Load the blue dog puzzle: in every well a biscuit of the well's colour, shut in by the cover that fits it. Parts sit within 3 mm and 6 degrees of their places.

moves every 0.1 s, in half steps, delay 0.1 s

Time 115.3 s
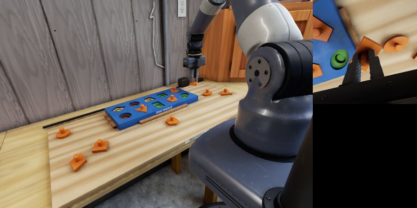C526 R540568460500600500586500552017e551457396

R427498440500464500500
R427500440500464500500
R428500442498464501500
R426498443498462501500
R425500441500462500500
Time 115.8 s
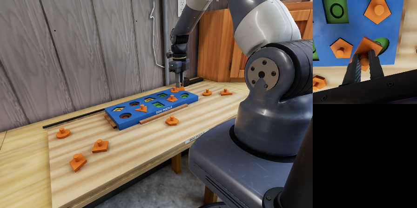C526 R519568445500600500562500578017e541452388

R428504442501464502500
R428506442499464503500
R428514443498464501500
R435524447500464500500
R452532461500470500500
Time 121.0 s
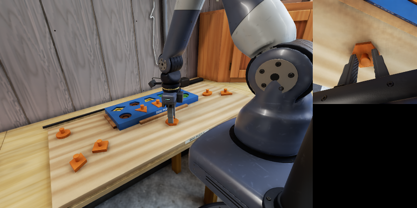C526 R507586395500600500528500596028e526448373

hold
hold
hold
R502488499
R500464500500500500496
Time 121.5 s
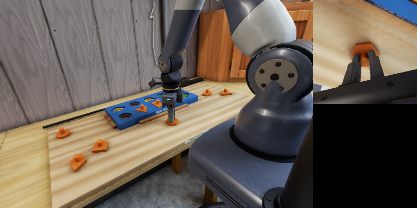C526 R507586394500600500528500596017e526448373

R489440510500494500500
R472424525500486500500
R451430541498478501500
R433456554498476501500
R422476564500476500500
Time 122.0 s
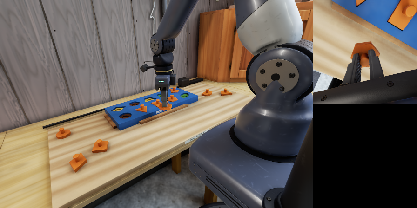C526 R499570401500600500516500599017e532442365

R418490569500478500500
R418500569501478502500
R418504569501476502500
R419510568501476502500
R419520568501478502500
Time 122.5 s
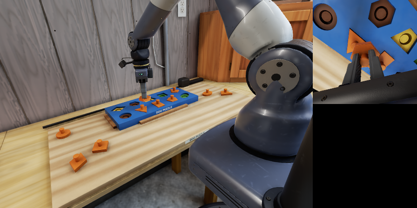C526 R476569420500600499494501600017e521451374

R433528554501480502500
R460534533503482501500
R482528518503488501500
hold
R502500499
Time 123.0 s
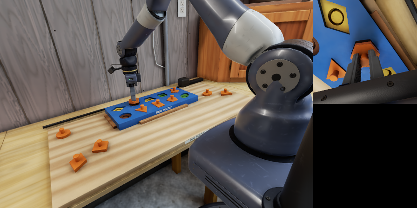C526 R463576431500600500478500598017e511465384

hold
hold
R502502499
R502506499
R504506498
R504506498
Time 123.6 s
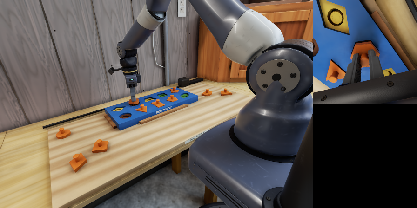C526 R463577431500600500479500598017e510465384

R502508499
R502510499
R502508499
R502508499
R502506499
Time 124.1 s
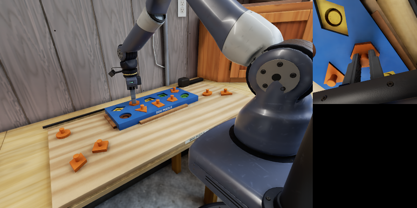C526 R464580431500600500479500598017e510467385

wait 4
R504500498
hold
hold
hold
R502500499500500500511
hold
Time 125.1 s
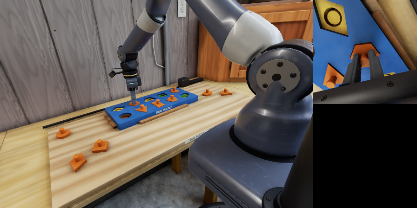C526 R464581431500600500479500598017e509467385

hold
R503500501
R503488501
R503466501
R495454480
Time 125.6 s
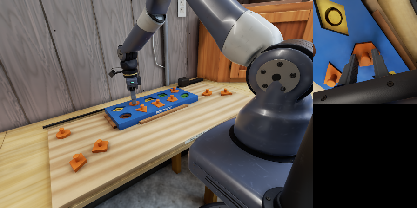C526 R464579431500600500479500598028e510467385

R481458442
R472474414
R469486404
R468494402
R469498404
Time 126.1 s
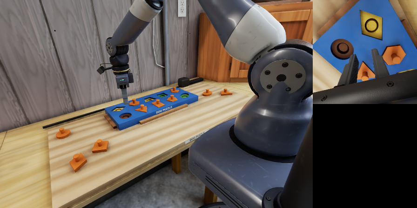C526 R457572412500600500479500598028e509459374

R469498404
R469498404
R468498402
R468498402
R468498402
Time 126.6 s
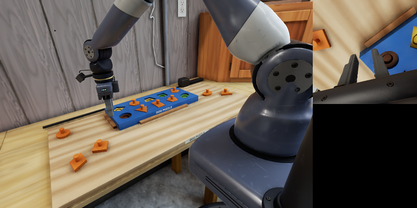C526 R447572385500600501479500598028e505456361

R469498404
R469500404
R468502402
R467508405
R467514405
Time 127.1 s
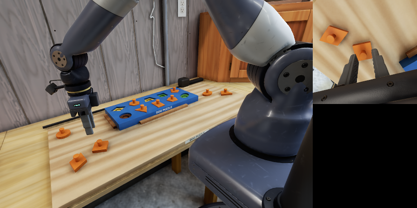C526 R438572359500600501479499598028e500456347

R475522421
R486528449
R492524475
hold
R502500499
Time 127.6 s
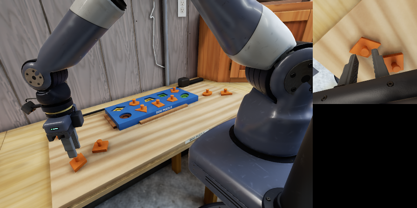C526 R432578343500600500479500598028e494461339

R503498501
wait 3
R501498502
hold
hold
R503498501
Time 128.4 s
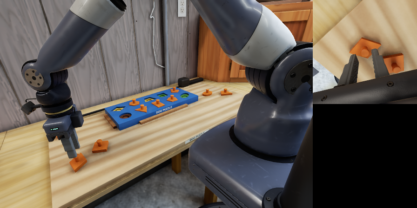C526 R432578343500600500479500598028e494462339

hold
R503502501
R503516501
R503532501
R500532500
R500524500
R502514499
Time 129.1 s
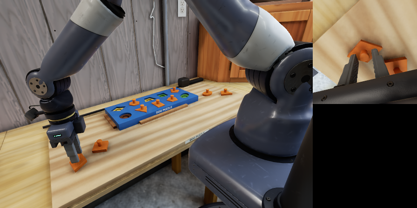C526 R432584344500600500479500598028e491465339

R503510501
hold
hold
R502498499500500500486
hold
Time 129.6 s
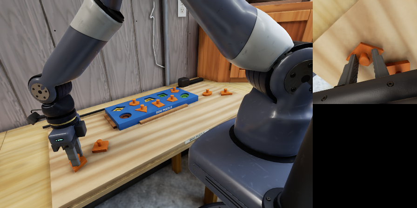C526 R432586344500600500478500598028e490466339

hold
hold
R503488501
R503470501500500500496
R503456516500508500500
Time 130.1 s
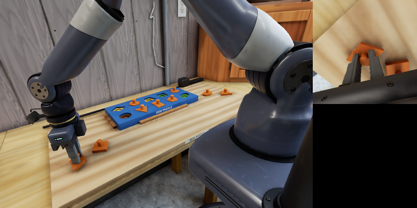C526 R432584344500600500478500598017e491465339

R508448540500522500500
R512454561498532501500
R516470574500536500500
R518486583500536500500
R517494585500536500500
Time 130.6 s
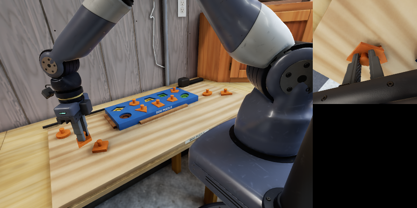C526 R435574358500600500503500600017e497459345

R517498585500536500500
R516498583502534499500
R516498583502534499500
R518498583500534500500
R518498583500534500500
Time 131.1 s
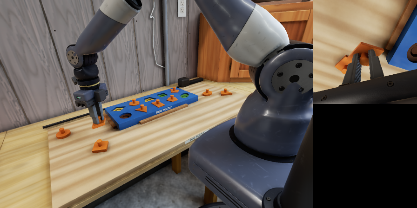C526 R439574381500600500536500593017e499460357

R518500584500536500500
R516500583502536499500
R516500583503534501500
R518500583501534502500
R518504584500536500500
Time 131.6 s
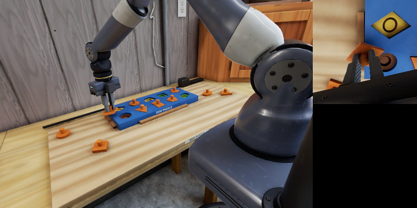C526 R444574404500600500565500576017e501463368

R516506574500532500500
R512510552500526500500
R508508531502518499500
hold
hold
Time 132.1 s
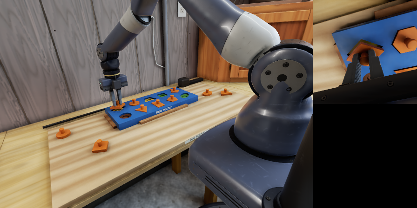C526 R447577419501600500581500558017e502469378

hold
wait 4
R501498497
R501502497499502503500
R502506499
R502508499500500500500
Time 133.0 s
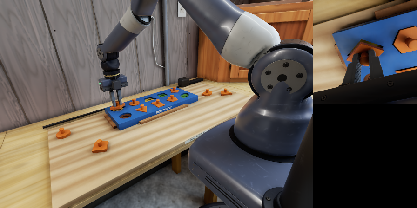C526 R446577419500600500582501558017e502469378

R502508499
R502508499
R503508501
R504508498
R502506499
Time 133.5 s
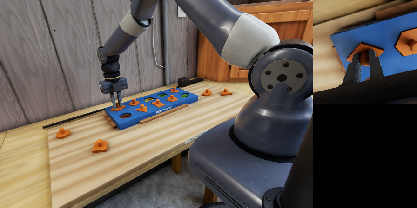C526 R446580419500600500581500558017e501470378

hold
hold
hold
R502498499500500500511
hold
hold
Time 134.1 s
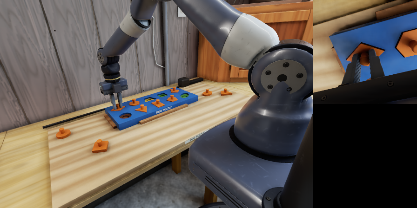C526 R446581419500600500581500558023e500471379

hold
R504484500
R504462500
R486454485
R454460460500496500500
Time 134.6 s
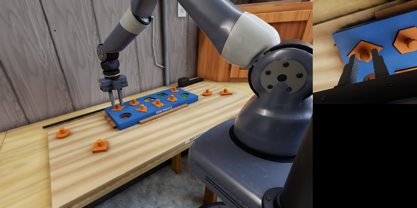C526 R446576419500600500582500558028e502469378

R432474442500492500500
R424488434500492500500
R423494433500494500500
R423498433500494500500
R423500433499492503500
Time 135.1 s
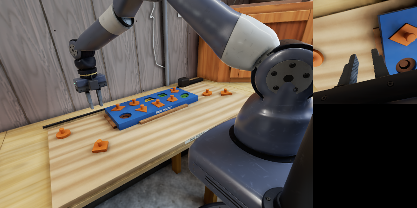C526 R426571403501600500578499563028e494472369

R420502432499492503500
R424506434500492500500
R423514433500494500500
R436522446501494502500
R458528465499494503500
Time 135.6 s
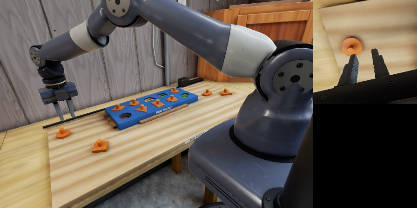C526 R404574385501600500573500568028e482486361

R480524481
hold
R502500499
hold
hold
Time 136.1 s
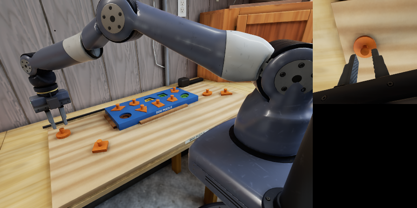C526 R400578381500600500572501569028e478494358

R501516502
R502532504
R501534502
R503524501
R502514499
R502508499
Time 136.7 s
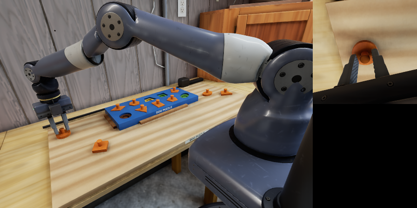C526 R400585382500600500572501569028e477498359

hold
hold
R504498500500500500486
hold
hold
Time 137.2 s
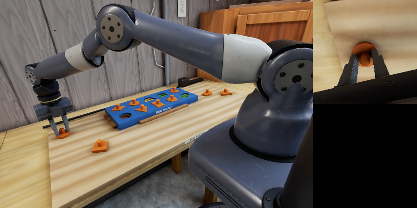C526 R400586382500600500572500569025e476498359

hold
R502496499
R503476501500500500496
R511452504
R540442514
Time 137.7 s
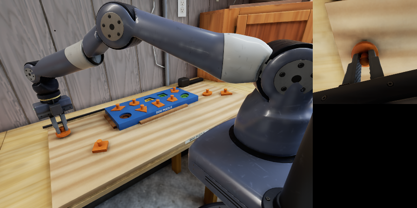C526 R400583382500600500572500569017e477497359

R571448523
R590464530
R598482533
R601494535
R601498535
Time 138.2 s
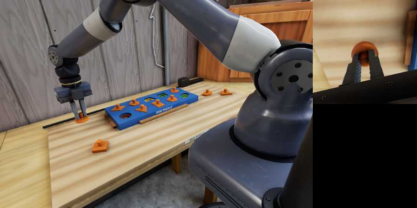C526 R421574389499600499572501569017e488475362

R601500534
R601500534
R601500534
R601504534
R579508526
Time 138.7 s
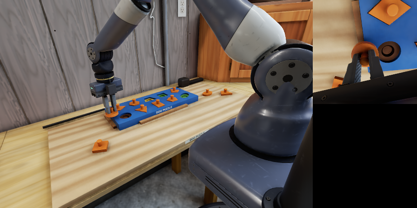C526 R448574398499600499572501569017e503461366

R553510519
R527506509
hold
R503498501502500499500
R502498499
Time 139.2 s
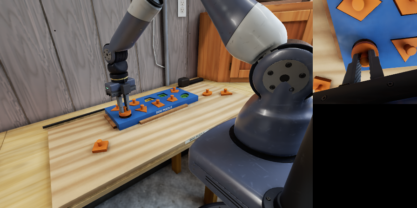C526 R458576402500600500572500569017e508457369

hold
R502500499
R503502501
R501506502
R500508500
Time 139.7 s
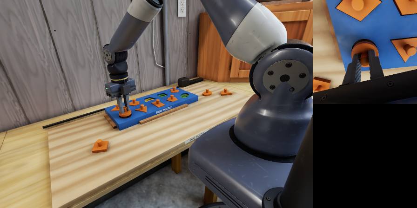C526 R458577402500600500572500569017e508457369

R502508499
R502508499
R503508501
R502506499
R502506499
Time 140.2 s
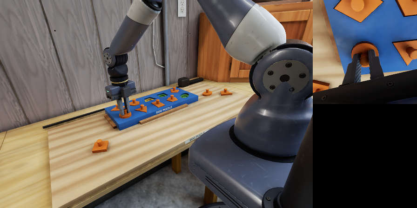C526 R458579402500600500572500569017e507459370

R502504499
hold
hold
R503498501500500500511
hold
hold
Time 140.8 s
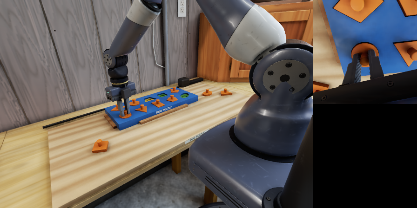C526 R458580402500600500572500569020e506459370

hold
R502494499
R502476499
R501458493
R492456466
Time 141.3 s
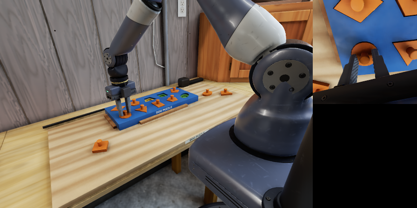C526 R458578402500600500572500569028e507458369

R480464436
R473480417
R472494409
R470502406
R471504407
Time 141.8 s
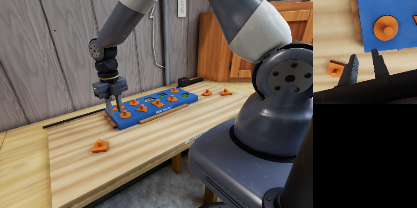C526 R452571385500600500572499569028e507454359

R472512409
R475518416
R481526438
R490528465
R498518486
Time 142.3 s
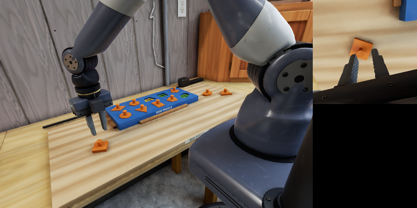C526 R444575362501600501572499569028e501456348

hold
hold
hold
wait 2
R501500502
hold
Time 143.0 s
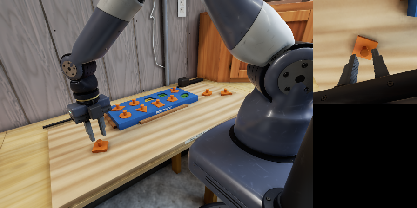C526 R444578360500600500572500569028e500457348

hold
hold
R502516499
R502534499
R502534499
R502526499
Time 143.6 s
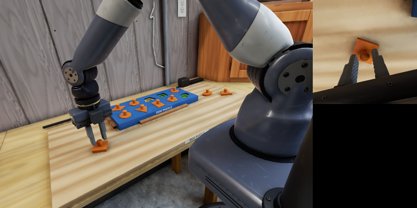C526 R444583360500600500572500569028e497459348

R502516499
R502508499
R503502501
R503500501500500500486
hold
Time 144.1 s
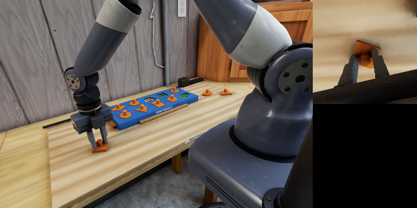C526 R444586360500600500572500569028e495461349

hold
hold
R502496499
R503476501500500500496
R505450506
R517432527498512501500
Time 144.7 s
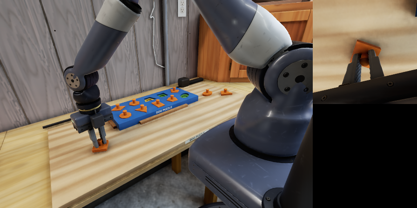C526 R444584360500600500572500569017e496460348

R531426551498524501500
R545446576500530500500
R551472588502530499500
R555488596502530499500
R555496596500530500500
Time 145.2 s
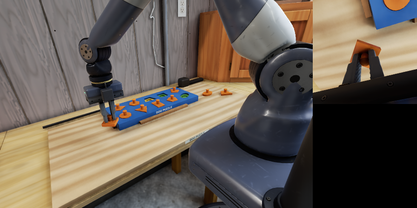C526 R453570376500600500585500553017e509451354

R556500597500530500500
R557500599502530499500
R557498599502530499500
R558498597500530500500
R557498595500530500500
